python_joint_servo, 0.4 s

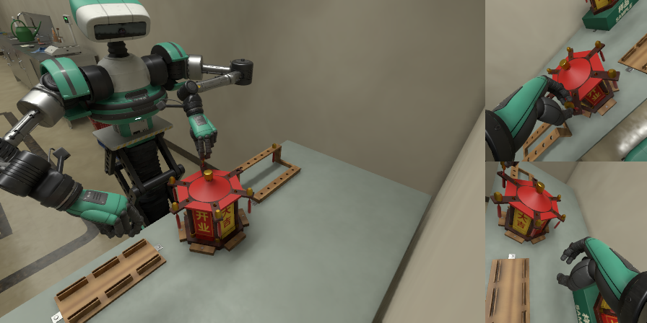R joints 58 56 -38 78 93 -81 -43, 543 -322 237, -1 2 -100, 56 83 1, 28, tips 15 25 124, 24 68 125, 6 68 125, -10 40 66, -21 40 60. L joints 86 44 -87 131 48 -79 76, 402 31 219, 4 -3 -100, -97 25 -4, 11, tips 15 -35 124, 24 -61 125, 6 -61 125, -10 -43 56, -22 -42 51. Torso joints 351. Base. Camera 1020 -428 689, -57 61 -55, 74 68 -1
right.servo_j([1.016, 0.970, -0.664, 1.368, 1.623, -1.412, -0.747])
right.gripper.move(0.028)
right.move_thumb(0.015, 0.025, 0.124)
right.move_index(0.024, 0.068, 0.125)
right.move_middle(0.006, 0.068, 0.125)
right.move_ring(-0.010, 0.040, 0.066)
right.move_little(-0.021, 0.040, 0.060)
left.servo_j([1.499, 0.772, -1.522, 2.288, 0.839, -1.382, 1.318])
left.gripper.move(0.011)
left.move_thumb(0.015, -0.035, 0.124)
left.move_index(0.024, -0.061, 0.125)
left.move_middle(0.006, -0.061, 0.125)
left.move_ring(-0.010, -0.043, 0.056)
left.move_little(-0.022, -0.042, 0.051)
torso.move(0.351)
base.move(0.000, 0.000, 0.000)

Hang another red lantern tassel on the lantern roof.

left.servo_j([1.460, 0.767, -1.578, 2.281, 0.752, -1.353, 1.344])
left.gripper.move(0.000)
left.move_thumb(0.017, -0.047, 0.121)
left.move_index(0.023, -0.054, 0.123)
left.move_middle(0.006, -0.054, 0.122)
left.move_little(-0.021, -0.042, 0.051)
